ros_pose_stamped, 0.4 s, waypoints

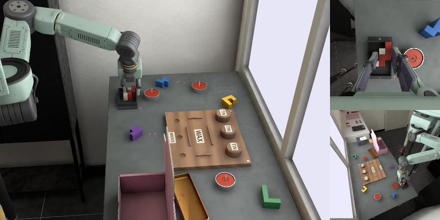R 648 238 804, 11 31 -95, 94 -34 0, 36. Base. Camera 237 -954 1672, 33 72 -61, 91 -42 0
pose: {position: {x: 0.6481, y: 0.2378, z: 0.8035}, orientation: {x: -0.807, y: -0.566, z: -0.135, w: 0.095}}
gripper: {position: 0.0357}
base: {forward: 0.0000, left: 0.0000, turn_left: 0.000}

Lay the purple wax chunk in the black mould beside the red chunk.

pose: {position: {x: 0.6457, y: 0.2287, z: 0.8416}, orientation: {x: -0.809, y: -0.564, z: -0.137, w: 0.096}}
gripper: {position: 0.0358}
base: {forward: -0.0002, left: 0.0003, turn_left: 0.000}
